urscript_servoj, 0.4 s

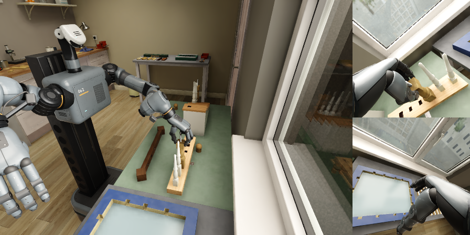R joints 43 134 -41 111 108 -54 34, 472 -546 382, 0 0 -100, 91 -42 0, 96, tips 17 -13 122, 29 106 123, 6 107 125, -18 107 121. L joints 69 18 -57 81 33 -89 72, 661 -66 190, 0 -1 -100, -100 -9 0, 30, tips 17 -21 123, 25 -68 125, 6 -68 125, -13 -40 65. Torso joints 574. Base. Camera 872 -682 703, -30 81 -50, 94 34 -2
servoj([0.7449, 2.3398, -0.7107, 1.9400, 1.8795, -0.9508, 0.5892]) # right
rq_move(0) # right
set_thumb([0.017, -0.013, 0.122]) # right
set_index([0.029, 0.106, 0.123]) # right
set_middle([0.006, 0.107, 0.125]) # right
set_ring([-0.018, 0.107, 0.121]) # right
servoj([1.2093, 0.3178, -1.0019, 1.4153, 0.5753, -1.5456, 1.2564]) # left
rq_move(175) # left
set_thumb([0.017, -0.021, 0.123]) # left
set_index([0.025, -0.068, 0.125]) # left
set_middle([0.006, -0.068, 0.125]) # left
set_ring([-0.013, -0.040, 0.065]) # left
set_torso([0.574])
set_base([0.000, 0.000, 0.0000])

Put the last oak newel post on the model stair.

servoj([0.7458, 2.3417, -0.7116, 1.9413, 1.8806, -0.9503, 0.5889]) # right
set_index([0.029, 0.106, 0.124]) # right
servoj([1.2363, 0.3246, -0.9702, 1.4277, 0.5964, -1.5830, 1.2387]) # left
rq_move(215) # left
set_thumb([0.022, -0.061, 0.108]) # left
set_index([0.023, -0.049, 0.119]) # left
set_middle([0.006, -0.048, 0.117]) # left
set_ring([-0.013, -0.040, 0.061]) # left
